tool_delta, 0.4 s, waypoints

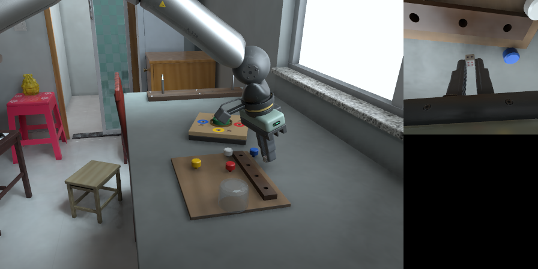R 162 347 702, 27 95 13, -43 0 90, 12. Base. Camera 383, 1 39 92, 100 -1 0

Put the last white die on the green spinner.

R485560460505501514497
